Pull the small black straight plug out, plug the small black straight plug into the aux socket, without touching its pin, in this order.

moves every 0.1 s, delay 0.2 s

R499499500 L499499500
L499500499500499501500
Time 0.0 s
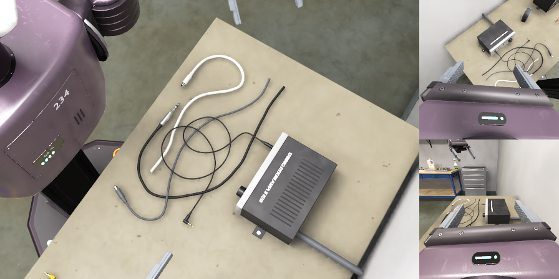C571 R493747276555507583583491446110e376729225 L527726393524573436404511476110e439696457

L499501498499497503496
L499503496498493506500
L499505494498488510495
L500508491497484515500
L501511488496480518493
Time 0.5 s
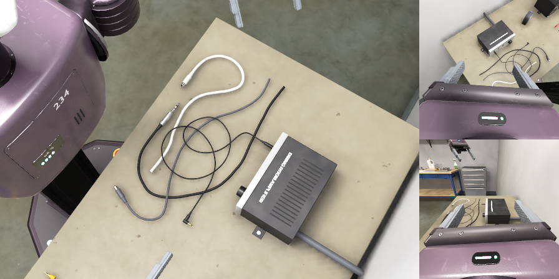C571 R493747276555507583583491446110e376729225 L527727392524574437405504468101e440697457

L501513486496476520500
L501514486496473522494
L500515485495471524500e519506502
L500516484495469525493
L501517484495468525500
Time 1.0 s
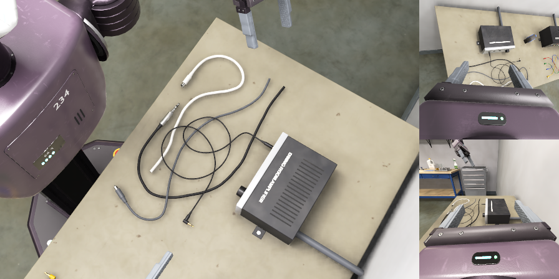C571 R493747276555507583583491446110e376729225 L528734385522578441433468433088e446698458

L501518485495467525493
L501518485496466525500
L500518485496466524493e523503499
L500518485496465523500
L501519486497465523493
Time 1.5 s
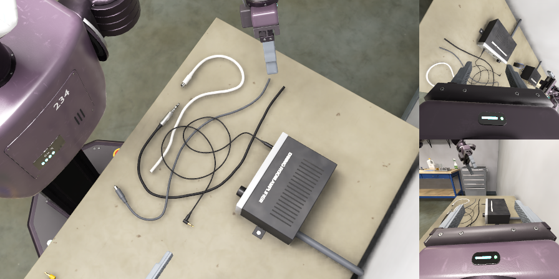C571 R493747276555507583583491446110e376729225 L529744376518583447504445416068e457698459

L501519487497465523500
L501519487497464522493
L500520487497463521500
L500520487498463521493e526501493
L500520488498463521500e527502492
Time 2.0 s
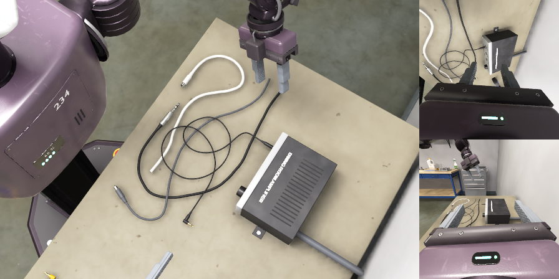C571 R493747276555507583583491446110e376729225 L530754369515586452568456442053e470698457

L501520489498464520494e526502492
L501520489499463519500
L500521489499462518493
L500520489499463517500
L500519491499465517495
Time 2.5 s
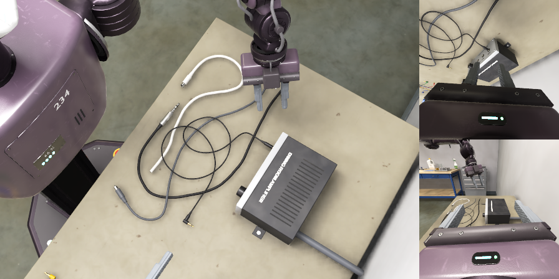C571 R493747276555507583583491446110e376729225 L531767362512591460599493512034e483698453

L500518492499467515500
L499517492500470513497
L499514494500474511500
L499511495500478509500
L499508497500484506500
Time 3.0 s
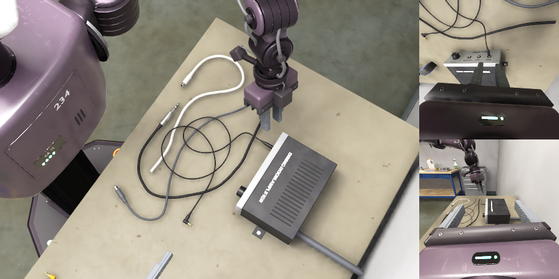C571 R493747276555507583583491446110e376729225 L532777357509593465575517564025e494698447

L499505498500490504500
L499502499500495502500
hold
hold
L499499500500500500500
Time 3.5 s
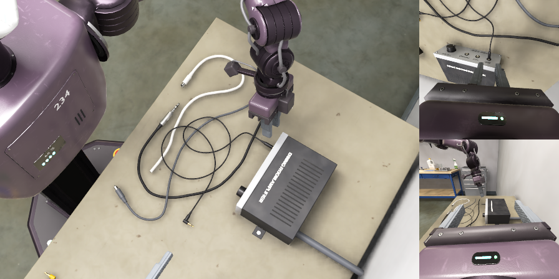C571 R493747276555507583583491446110e376729225 L532781355508594467553524581025e499698444

hold
L499503499
L499509498
L498515496
L498519495
L498522494
L498522494
L498520495
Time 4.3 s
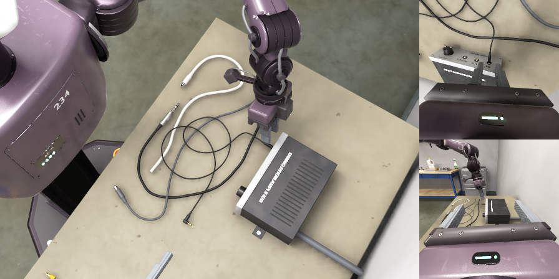C571 R493747276555507583583491446110e376729225 L532787353507594467553524581025e501699442

L498515496
L498509497
hold
L499500500
L499499501500500500475
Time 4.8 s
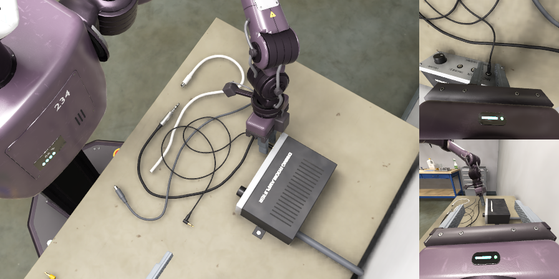C571 R493747276555507583583491446110e376729225 L531797351507594467553524581025e506701439

hold
hold
hold
hold
hold
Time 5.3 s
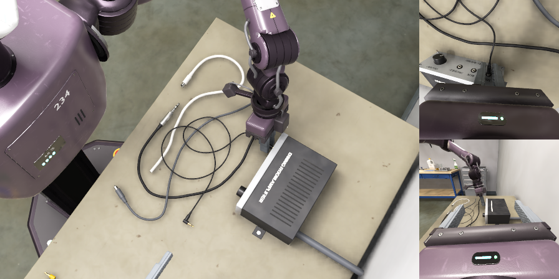C571 R493747276555507583583491446110e376729225 L531797351507594467553524581008e506701439

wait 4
L499499500
hold
hold
L496498502
L494498503
L492498505
R497499501 L489498507
L486498508
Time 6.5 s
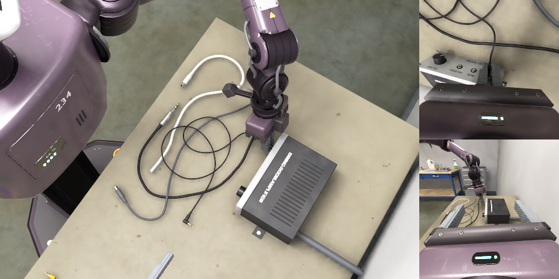C571 R493747275555507583583491446110e376729225 L531797351508594467553524581006e505701439

L486498507
L490499503
L492500499
L492500494
L491500490
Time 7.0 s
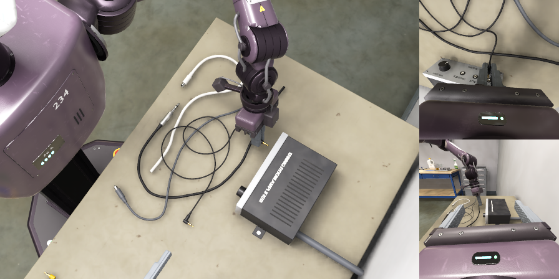C571 R493747276555507583583491446110e376729225 L525797354508594467553524581006e502700442

L491500488
L493499487
L496499489
L499499492
L500499495
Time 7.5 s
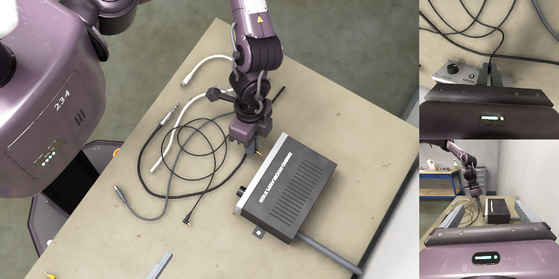C571 R493747276555507583583491446110e376729225 L522797348507594467553524581006e506701439

hold
hold
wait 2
L501500500
L503501499
L503500498
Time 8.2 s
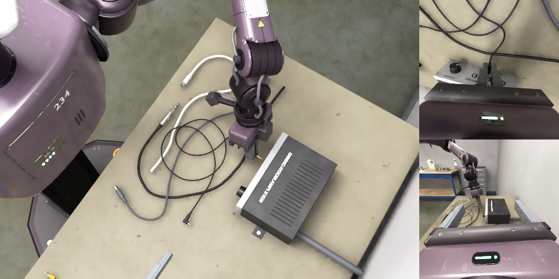C571 R493747276555507583583491446110e376729225 L522797346507594467553524581006e508702437

L503499498
L503499498
L504499497
L505499497
L506500496
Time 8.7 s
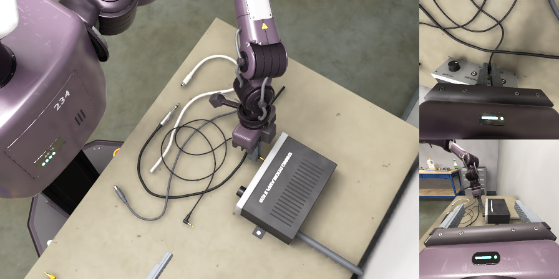C571 R493747275555507583583491446110e376729225 L524797345507594467553524581006e509702436

L507500496e506498494
L507499496
L508500495
L509500494
L511500493
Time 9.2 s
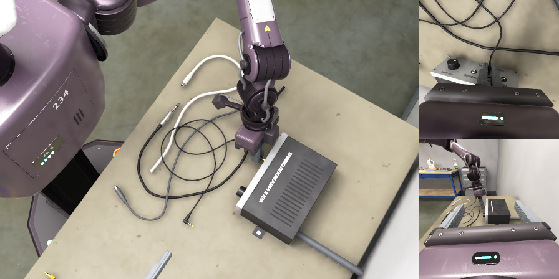C571 R493747276555507583583491446110e376729225 L525797344506594468553524581006e510702434

L512500493
L512499493
L507499496
L506499497
L504499498
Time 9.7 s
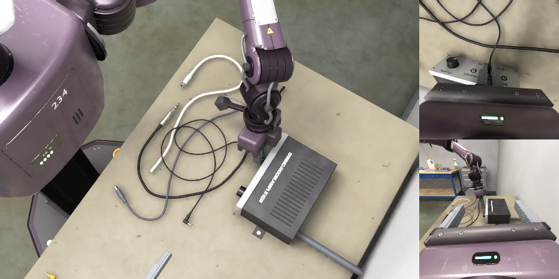C571 R493747276555507583583491446110e376729225 L526797343506595468553524581006e511702432

L502499499
L500499500499499498500
L498499501
L497499502
hold
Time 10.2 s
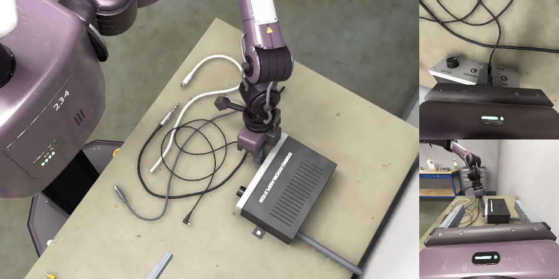C571 R493747275555507583583491446110e376729225 L526797343507594468553524581006e511702433

hold
L498499501
hold
hold
hold
L498499501500500500524
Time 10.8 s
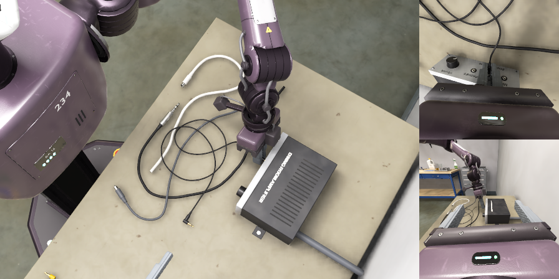C571 R493747275555507583583491446110e376729225 L526797343507594467553524581006e510702434

hold
hold
hold
hold
hold
L498494503500500500515
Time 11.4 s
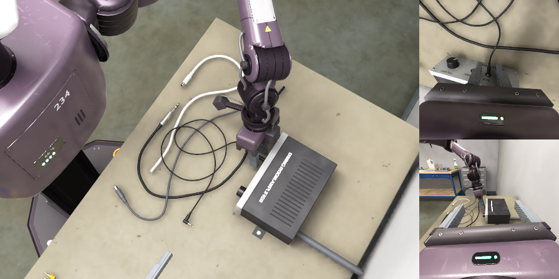C571 R493747276555507583583491446110e376729225 L526797343507594467553524581030e510702434

L496480509
L493466514500500500520
L491458518
L490456519500500500520
L490460518
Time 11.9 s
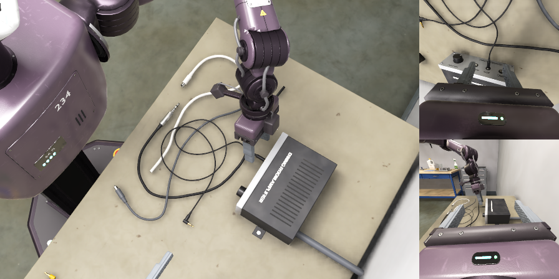C571 R493747276555507583584491446110e376729225 L524787348507594467553524581065e505700439

L491470514
L495485507
hold
L500500500500500500500
hold
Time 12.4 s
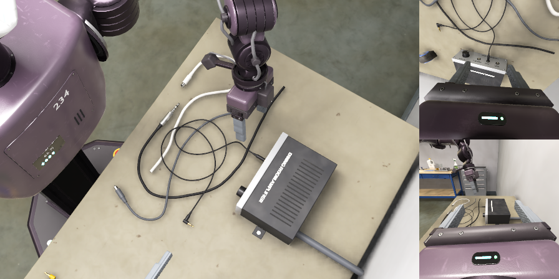C571 R493747276555507583583491446110e376729225 L521772355508594467553524581080e494698447

hold
hold
hold
hold
L499499500
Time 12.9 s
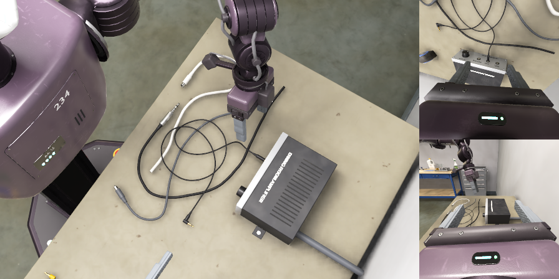C571 R493747276555507583583491446110e376729225 L521772355508594467553524582080e494698448

hold
hold
hold
hold
hold
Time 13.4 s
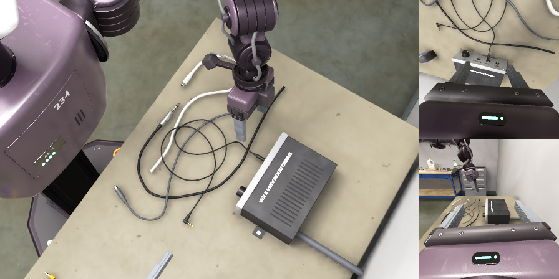C571 R493747276555507583583491446110e376729225 L521772355507594467553524582080e494698447

hold
hold
hold
hold
hold
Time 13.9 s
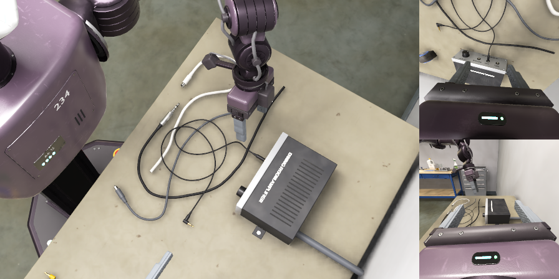C571 R493747276555507583583491446110e376729225 L521772355508594467553524581080e494698447

done
